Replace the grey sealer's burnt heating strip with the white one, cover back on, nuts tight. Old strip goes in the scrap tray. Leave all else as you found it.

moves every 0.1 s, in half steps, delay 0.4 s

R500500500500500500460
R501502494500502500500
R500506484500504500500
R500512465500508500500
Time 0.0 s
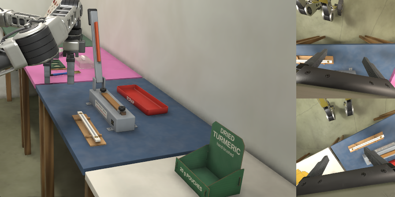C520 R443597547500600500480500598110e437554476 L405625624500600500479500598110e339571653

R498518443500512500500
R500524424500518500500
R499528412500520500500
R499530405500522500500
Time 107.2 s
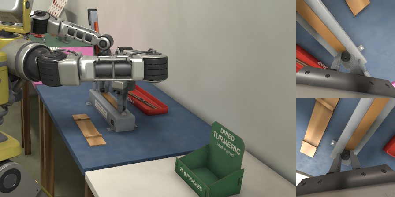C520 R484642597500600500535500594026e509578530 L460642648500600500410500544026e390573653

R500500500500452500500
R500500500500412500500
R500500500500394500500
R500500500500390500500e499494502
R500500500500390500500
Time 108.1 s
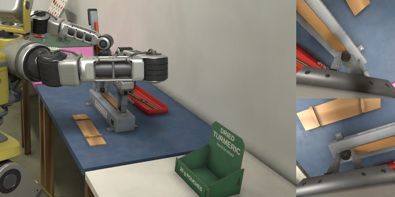C520 R484642597500600500445500583033e509578530 L460642648500600500410500544026e390573653

R500500502500564500500e499494504
R500500500500606500500
R500500500500608500500
R500500500500500500500
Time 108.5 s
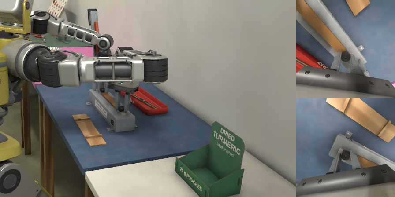C520 R484642597500600500409500542027e510579530 L460642648500600500410500544026e390573653

hold
hold
hold
hold
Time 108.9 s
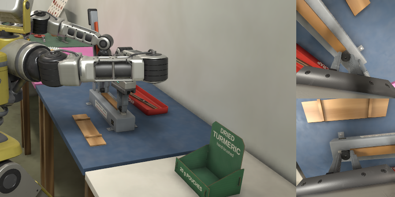C520 R484642597500600500439500579027e509579530 L460642648500600500410500544026e390573653

R500500500500500500510 L500500500500500500510
R500500500500500500508 L500500500500500500508
R500500500500504500500 L500500500500496500500
R500500500500532500500 L500500500500472500500
R500500500500564500500e500496500 L500500500500446500500
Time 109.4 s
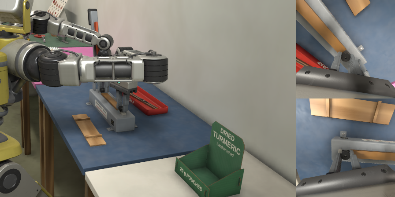C520 R484642597500600500431500573027e509579530 L460642648500600500410500544026e390573653

R500500500500578500500 L500498500500432500500
R498500500500574500500 L500500500500434500500
R500500500500548500500 L500500500500460500500
R500500500 L500500500500486500500
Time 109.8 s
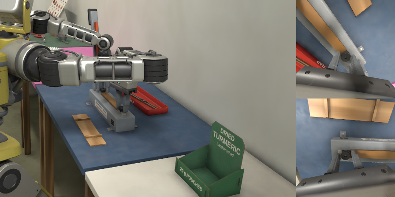C520 R484642597500600500444500583034e509579530 L460642648500600500405500531034e390572653

hold
R500500500500500500466 L498500500500500500466
hold
L500500500
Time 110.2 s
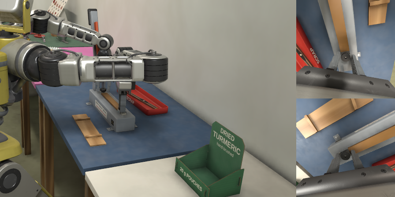C520 R484642597500600500484500599034e509579530 L460642648500600500400500494034e390572653

hold
R500500500500504500500 L500500500500506500500
R500500500500528500500 L500500500500528500500e498500500
R500500500500556500500 L500500500500556500500
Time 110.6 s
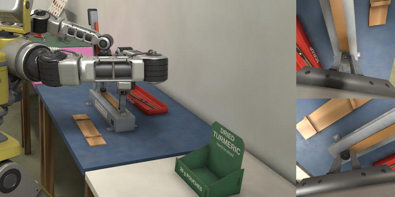C520 R484642597500600500484500599026e509579530 L460642648500600500400500493026e390572653

R500500500500574500500e499492502 L500500500500574500500
R500500500500574500500 L500500500500578500500e499506502
R500500500500548500500 L500500500500552500500
R500500500500522500500
hold
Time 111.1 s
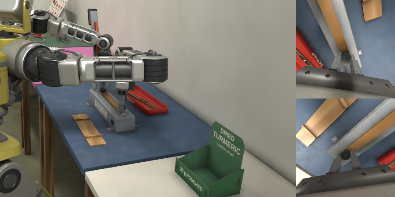C520 R484642597500600500517500599026e509579530 L460642648500600500403500525027e389573653

hold
L500500500500502500510
L500500500500502500508
hold
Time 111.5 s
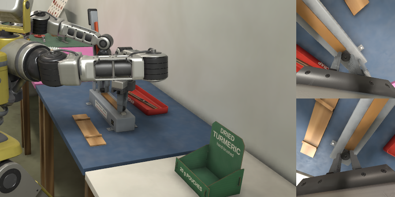C520 R484642597500600500537500593026e509578530 L460642648500600500411500546026e389573653

hold
L500500500500492500500
L500500500500454500500
L500500500500412500500e503488495
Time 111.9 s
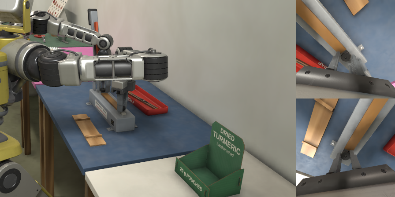C520 R484642597500600500537500593026e509578530 L460642648500600500412500547034e389573653

L500500500500390500500
L500500500500394500500
L500500500500434500500
L500500500500476500500
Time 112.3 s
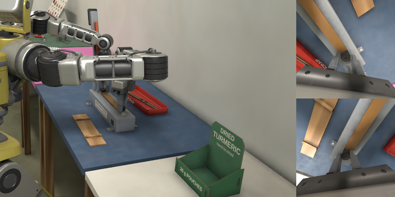C520 R484642597500600500537500593026e509578530 L460642648500600500401500516034e390572653

hold
L500500500500500500466
hold
hold
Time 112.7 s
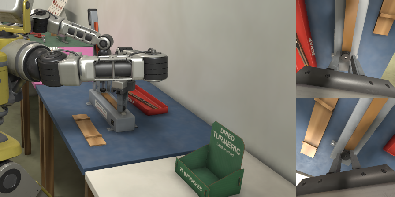C520 R484642597500600500537500593026e509578530 L460642648500600500406500466034e390571652

hold
L500500500500506500500
L500500500500532500500e500494498
L500500500500558500500
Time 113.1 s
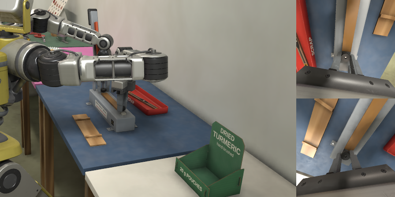C520 R484642597500600500537500593026e509578530 L460642648500600500406500466026e390571652

R500500500500500500500 L500500500500482500500
L500500500
hold
L500500500500498500500
hold
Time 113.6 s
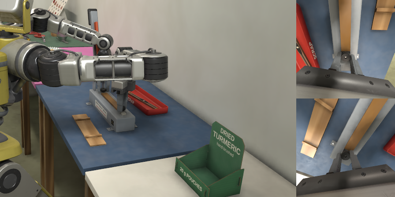C520 R484642597500600500537500593026e509578530 L460642648500600500401500485027e390571652

L500500500500514500500
L500500500500540500500
L500500500500566500500
L500500498500578500500
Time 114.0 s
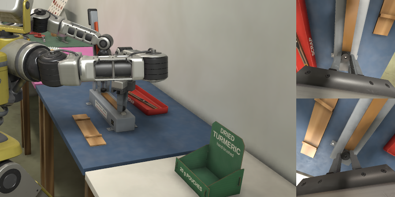C520 R484642597500600500537500593026e509578530 L460642648500600500406500466027e390571652

L500500498500564500500
L500500500500534500500
L500500500
hold
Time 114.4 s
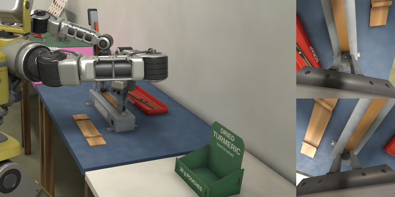C520 R484642597500600500537500593026e509578530 L460642648500600500400500505027e389573653

L500500500500504500500
hold
hold
R500500500500500500513 L500500500500502500513
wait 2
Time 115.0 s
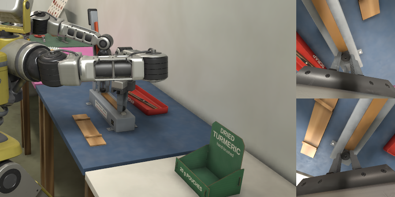C520 R484642597500600500537500593026e509578530 L460642648500600500402500519027e389573653

hold
R500496500500498500500 L500496500500500500500
R500492500500494500500 L500486500500494500500
R500482500500486500500 L500470498500486500540
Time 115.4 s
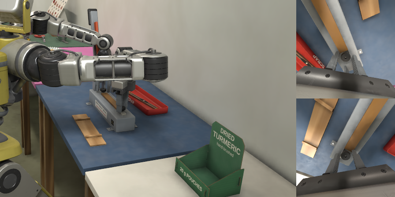C520 R484642597500600500537500593039e509578530 L460642648500600500402500520040e389573653

R500470500500476500500 L499454494500478500500e497468495
R500462498500468500540 L494446485500472500500
R502460493500466500500 L491444473500468500500
R506460490500466500500 L488446468500466500500
R507462486500466500500 L489446464500466500500
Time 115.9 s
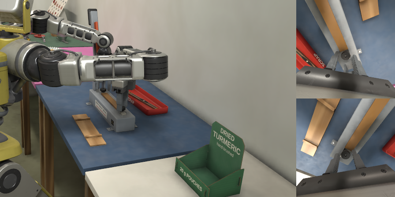C520 R484640597500600500530500595039e509577530 L460638647500600500401500513069e389570653

R506462484500466500500 L489446464500468502500
R508462484500466500500 L487448464500470502500
R508462484498466500500 L488458470500474500500e493466489
R506462484498466500500 L493472481500482500500e494474491
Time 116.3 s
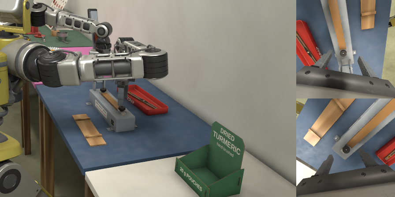C520 R485631595500600500505500600079e509575527 L458626642500600500401500489080e387562652

R506462484500468500500 L498484490500490500500
R508464484500468500500 L499494496
R507472486500472500500
R504480493500482500500
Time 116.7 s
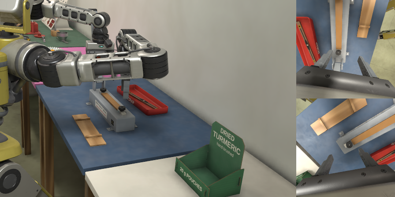C520 R486623592500600500480500598079e509573523 L456616635500600500405500469080e385555649

R503488495500490500500
hold
hold
hold
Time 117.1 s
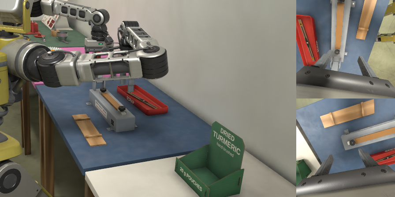C520 R488616589500600500459500591079e508572520 L455615634500600501406500466080e385554649

hold
hold
hold
hold
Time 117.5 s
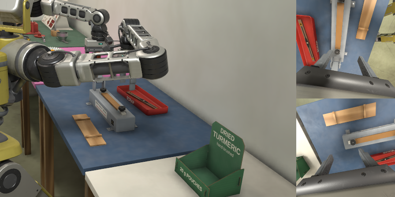C520 R488615588500600500456500590079e508572520 L456615634500600501406500466080e385554649

hold
hold
hold
hold
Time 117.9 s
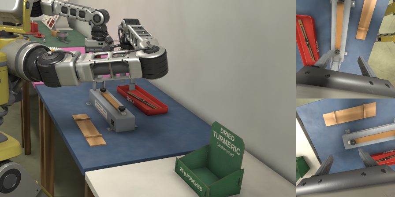C520 R488615588500600500456500590079e508572520 L456615634500600500406500466080e385554649

hold
hold
hold
hold
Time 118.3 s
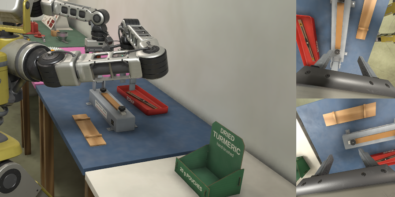C520 R488615588500600500456500590079e508572520 L456615634500600500406500466080e385554649

done
